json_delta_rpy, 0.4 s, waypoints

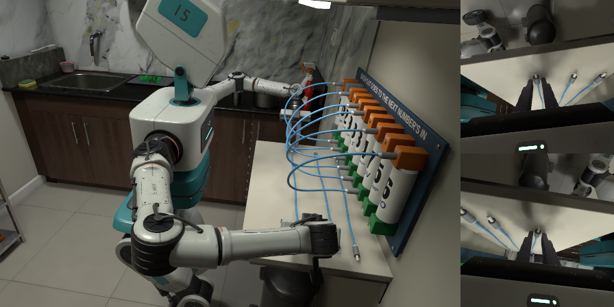R 456 -238 19, 0 77 -64, -100 0 0, 23. L 460 258 19, 0 -64 -77, 100 0 0, 23. Base. Camera 326 -859 582, -10 87 -48, 99 14 4

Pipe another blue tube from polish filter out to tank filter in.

{"right": {"position": {"x": -20.0, "y": 0.0, "z": 0.4}, "rotation": {"roll": -0.3, "pitch": -0.1, "yaw": 0.1}, "grip": 0.13}, "left": {"position": {"x": -19.5, "y": 0.9, "z": -0.1}, "rotation": {"roll": 0.0, "pitch": -0.4, "yaw": -0.3}, "grip": 0.13}, "base": {"forward": -0.1, "left": 0.0, "turn_left": 0.0}}
